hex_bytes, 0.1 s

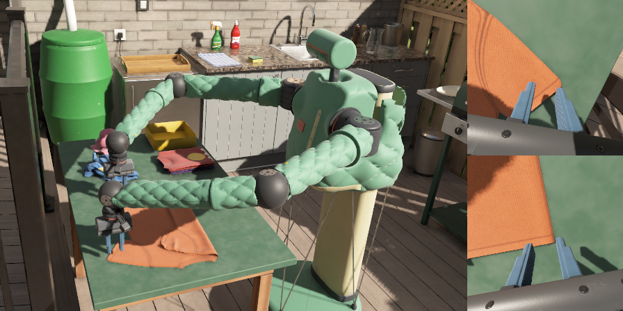R -393 999 1685, 0 100 0, -91 0 -41, 32. L -331 1011 1321, 0 100 0, -91 0 -41, 29. Base. Camera 1856, 3 44 90, 100 -7 0

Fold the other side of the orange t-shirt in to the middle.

8077EE88F800800800B6980B7FB862800800800BBF800800800
